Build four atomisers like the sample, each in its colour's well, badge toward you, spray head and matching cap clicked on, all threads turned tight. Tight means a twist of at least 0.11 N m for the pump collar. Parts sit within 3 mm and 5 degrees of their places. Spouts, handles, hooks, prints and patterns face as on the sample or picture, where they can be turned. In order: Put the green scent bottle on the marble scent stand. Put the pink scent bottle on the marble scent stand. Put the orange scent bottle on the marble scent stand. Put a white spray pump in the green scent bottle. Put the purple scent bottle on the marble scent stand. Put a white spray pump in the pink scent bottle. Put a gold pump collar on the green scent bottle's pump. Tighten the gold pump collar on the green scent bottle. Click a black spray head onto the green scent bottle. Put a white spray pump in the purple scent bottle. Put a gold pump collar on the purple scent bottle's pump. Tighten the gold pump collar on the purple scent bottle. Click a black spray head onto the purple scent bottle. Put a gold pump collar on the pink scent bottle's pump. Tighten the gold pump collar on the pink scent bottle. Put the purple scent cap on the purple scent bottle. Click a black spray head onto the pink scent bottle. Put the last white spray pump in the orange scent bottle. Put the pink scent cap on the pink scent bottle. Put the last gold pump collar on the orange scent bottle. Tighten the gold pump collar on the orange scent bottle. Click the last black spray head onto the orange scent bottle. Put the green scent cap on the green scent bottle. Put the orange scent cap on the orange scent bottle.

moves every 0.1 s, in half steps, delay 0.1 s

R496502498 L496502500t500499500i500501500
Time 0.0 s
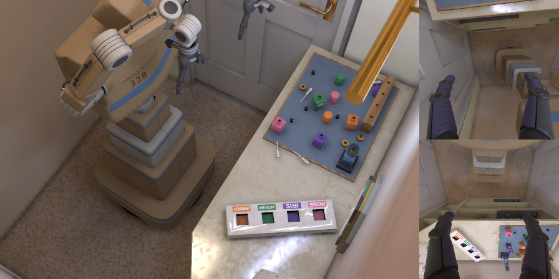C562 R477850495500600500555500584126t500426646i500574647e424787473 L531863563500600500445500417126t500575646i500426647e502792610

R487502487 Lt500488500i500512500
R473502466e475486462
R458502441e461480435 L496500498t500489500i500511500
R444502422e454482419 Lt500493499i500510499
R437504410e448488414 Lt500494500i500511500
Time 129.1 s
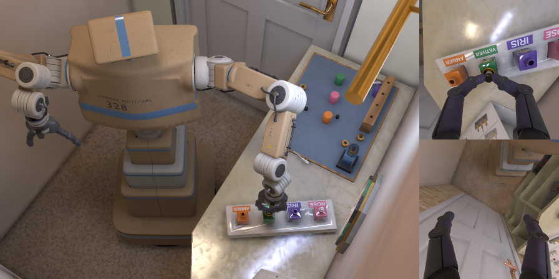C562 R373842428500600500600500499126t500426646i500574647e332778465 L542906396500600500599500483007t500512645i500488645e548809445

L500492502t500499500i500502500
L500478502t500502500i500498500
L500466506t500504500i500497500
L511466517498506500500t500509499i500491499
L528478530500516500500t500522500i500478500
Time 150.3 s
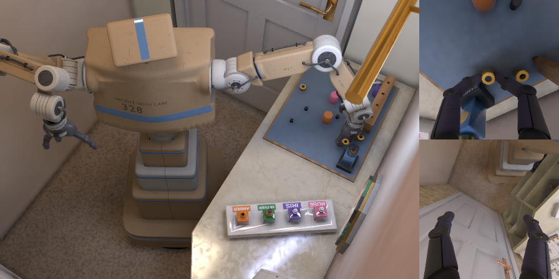C562 R386842425500600500600500498126t500426646i500574647e345779462 L620924471501600500589499545022t500518646i500480646e582815490

L476424474500482502500
L465422456500468500500
L447428434500456500500
L432442417500446502500e481468483
L425460405500438502500e490482471
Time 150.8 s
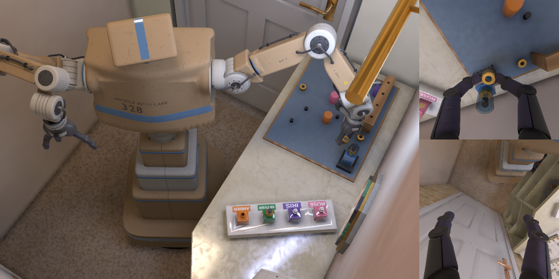C562 R386842425500600500600500498126t500426646i500574647e345779462 L613904461501600500577499563021t500518646i500480646e576802491

L422474399500432500500
L418486396498428500500
L416494398498428502500
L418496398498430502500
L420496396498430500500e486506415
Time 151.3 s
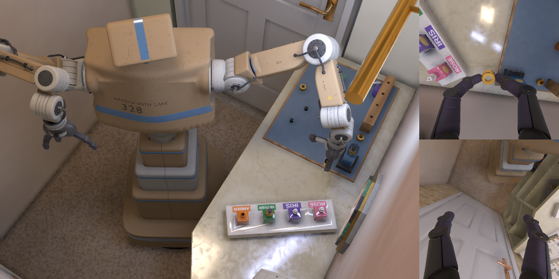C562 R386842425500600500600500498126t500426646i500574647e345779462 L592897434501600501526499597021t500518646i500480646e576802480

L418496394498434500500e471498408
L418498396498438502500e461496405
L420504400496444502500
L429514411496456500500
L449526440496470502500
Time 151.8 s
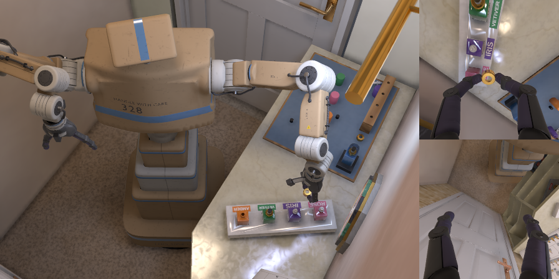C562 R386842425500600500600500498126t500426646i500574647e345779462 L572897406501600501468499595021t500518646i500480646e569803456

L473532466496484502500
L489524487
hold
hold
L500500500
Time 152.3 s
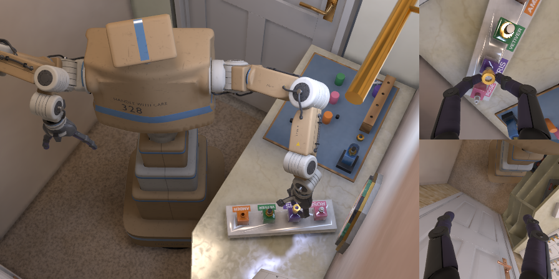C562 R386842425500600500600500498126t500426646i500574647e345779462 L564903397500600500454500589021t500518646i500480646e565807447

hold
hold
L500506504
L500512506
L500522506
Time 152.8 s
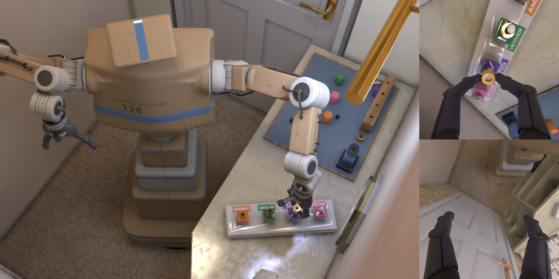C562 R386842425500600500600500498126t500426646i500574647e345779462 L565903396500600500455500589021t500518646i500480646e565807447

L500526504
L500524502
L498520502
L498516502
L498512502
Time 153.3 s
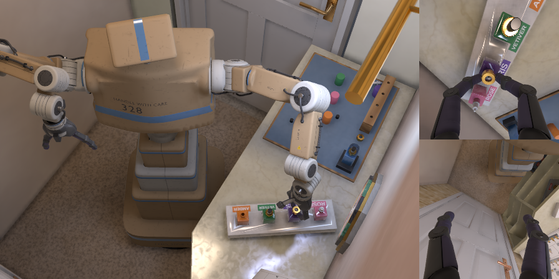C562 R386842425500600500600500498126t500426646i500574647e345779462 L565909397500600500455500589021t500518646i500480646e566810445

L500508502
L500506502500504502500
L500504502500530502500
L498502502500562500500
L500502502500590498500
